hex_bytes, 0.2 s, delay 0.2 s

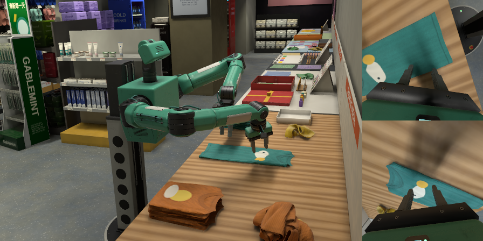R 331 636 1562, 13 94 32, -96 20 -19, 50. L 199 634 1769, -7 99 -13, -57 7 82, 50. Base. Camera 727, -1 30 95, 100 5 0

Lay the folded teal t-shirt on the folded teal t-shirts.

79389C8358017FD95E8C373B75C81E8458716A18C3800800800
